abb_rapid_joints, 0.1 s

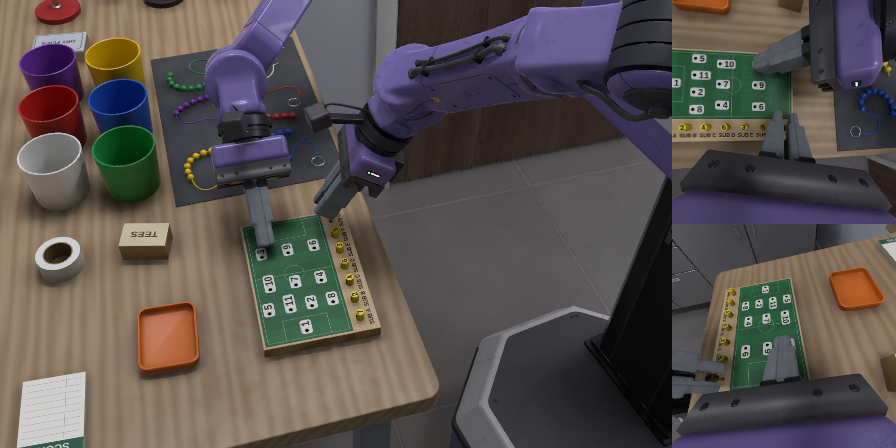R joints 93 50 65 86 139 48 -95, 573 -135 34, 14 78 -61, 99 -16 1, 0. L joints 123 -14 52 91 79 49 74, 482 -143 50, 47 -17 -87, -33 -94 0, 9. Torso joints 673. Camera 738 522 773, -25 -63 -73, -92 39 -2
T_ROB_R: MoveAbsJ [93.1,50.1,65.0,86.4,138.6,48.2,-94.5], vmax, fine, tool0;
T_ROB_R: g_MoveTo 0.0;
T_ROB_L: MoveAbsJ [123.1,-13.9,52.4,91.4,78.8,48.9,74.4], vmax, fine, tool0;
T_ROB_L: g_MoveTo 8.9;
Set_torso [673.1];

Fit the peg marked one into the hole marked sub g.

T_ROB_R: MoveAbsJ [92.4,49.1,64.4,85.4,138.3,48.2,-94.4], vmax, fine, tool0;
T_ROB_L: MoveAbsJ [122.5,-14.1,52.1,90.8,78.8,48.7,74.2], vmax, fine, tool0;
T_ROB_L: g_MoveTo 6.4;
